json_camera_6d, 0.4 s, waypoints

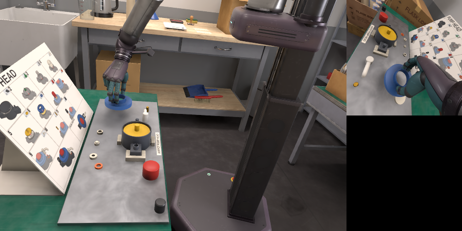R -210 -72 954, -13 86 49, -24 45 -86, 52, tips 15 13 124, 24 80 125, 6 80 125, -10 41 59, -21 40 54. Camera 512, 12 -86 -49
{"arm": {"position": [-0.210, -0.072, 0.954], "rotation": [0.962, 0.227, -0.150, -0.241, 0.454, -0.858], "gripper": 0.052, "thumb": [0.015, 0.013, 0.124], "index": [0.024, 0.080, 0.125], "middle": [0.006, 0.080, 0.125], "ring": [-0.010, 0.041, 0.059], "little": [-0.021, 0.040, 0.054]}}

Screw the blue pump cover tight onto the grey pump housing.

{"arm": {"position": [-0.172, -0.058, 0.882], "rotation": [0.962, -0.020, 0.273, 0.246, 0.501, -0.830], "gripper": 0.037, "thumb": [0.016, 0.028, 0.122], "index": [0.023, 0.072, 0.124], "middle": [0.006, 0.072, 0.124], "ring": [-0.010, 0.042, 0.056], "little": [-0.021, 0.040, 0.052]}}
